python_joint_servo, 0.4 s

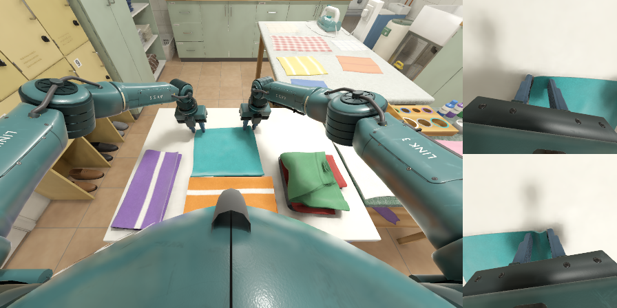R joints 79 4 -106 33 -81 60 -160, 650 -78 836, 18 12 -98, 17 -98 -9, 31. L joints 84 16 -114 50 -79 55 -148, 633 140 836, 19 -10 -98, -4 -99 9, 32. Torso joints 413. Base. Head 0 52. Camera 104 0 1335, 62 0 -78, 0 -100 0
right.servo_j([1.387, 0.062, -1.843, 0.577, -1.411, 1.047, -2.789])
right.gripper.move(0.031)
left.servo_j([1.472, 0.276, -1.984, 0.878, -1.381, 0.962, -2.585])
left.gripper.move(0.032)
torso.move(0.413)
base.move(0.000, 0.000, 0.000)
head.move(-0.001, 0.901)

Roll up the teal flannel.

right.servo_j([1.373, 0.053, -1.825, 0.557, -1.393, 1.039, -2.810])
right.gripper.move(0.028)
left.servo_j([1.458, 0.274, -1.967, 0.869, -1.365, 0.949, -2.601])
left.gripper.move(0.029)
